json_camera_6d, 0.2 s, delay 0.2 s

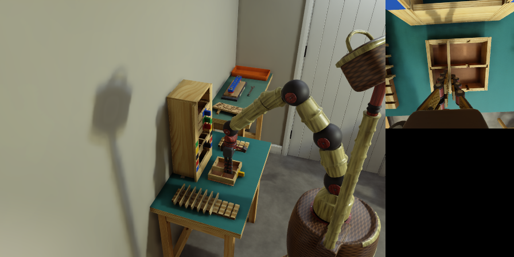R 201 228 1805, 3 83 56, 38 -53 76, 5. Base. Camera 1268, -3 -82 -56
{"arm": {"position": [0.201, 0.228, 1.805], "rotation": [-0.924, -0.195, 0.329, 0.381, -0.528, 0.759], "gripper": 0.005}, "base": [0.000, 0.000, 0.000]}

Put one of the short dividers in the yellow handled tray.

{"arm": {"position": [0.202, 0.238, 1.811], "rotation": [-0.924, -0.191, 0.331, 0.381, -0.528, 0.759], "gripper": 0.000}, "base": [0.000, 0.000, 0.000]}
